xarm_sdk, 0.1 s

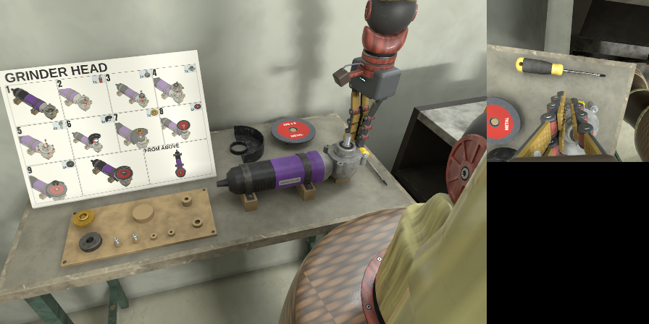R 442 -226 898, 1 0 -100, -100 -1 -1, 7. Camera -31 256 1345, 71 -29 -64, -39 -92 -2
arm.set_servo_cartesian([441.6, -226.1, 897.8, -179.5, -0.3, -89.5])
arm.set_gripper_position(46)

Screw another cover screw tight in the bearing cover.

arm.set_servo_cartesian([440.0, -225.9, 897.2, -179.6, -0.3, -98.5])
arm.set_gripper_position(2)
